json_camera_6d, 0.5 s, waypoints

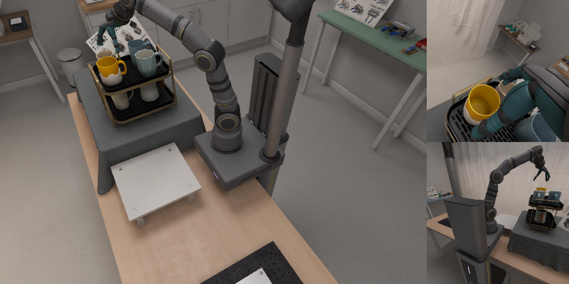R -390 -353 1008, -17 84 52, -80 -43 43, 81, tips 13 -13 102, 18 91 103, 4 91 104. Base. Camera 1095, -1 -67 -74
{"arm": {"position": [-0.390, -0.353, 1.008], "rotation": [-0.577, 0.339, -0.743, -0.798, -0.427, 0.425], "gripper": 0.081, "thumb": [0.013, -0.013, 0.102], "index": [0.018, 0.091, 0.103], "middle": [0.004, 0.091, 0.104]}, "base": [0.000, 0.000, 0.000]}

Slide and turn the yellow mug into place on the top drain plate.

{"arm": {"position": [-0.420, -0.354, 1.021], "rotation": [-0.437, 0.386, -0.812, -0.887, -0.332, 0.320], "gripper": 0.081, "thumb": [0.013, -0.011, 0.103], "index": [0.018, 0.091, 0.104], "middle": [0.004, 0.091, 0.105]}, "base": [0.000, 0.000, 0.000]}
